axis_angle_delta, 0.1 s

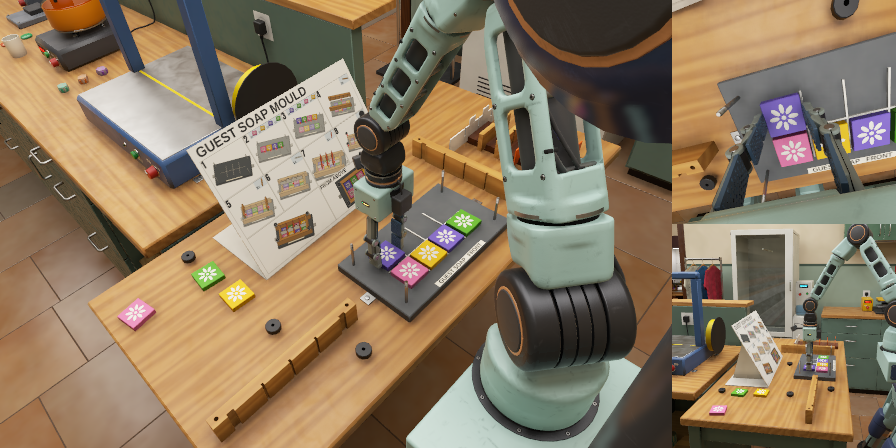R 398 -131 51, 0 0 -100, 0 -100 0, 52. Base. Camera -51 341 774, 56 -44 -70, -69 -72 -10

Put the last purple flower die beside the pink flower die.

position: 0.0 0.0 -0.3; rotation: -0.13 -0.80 -0.58 0.1; gripper: 4.7
base: 0.0 0.0 0.0
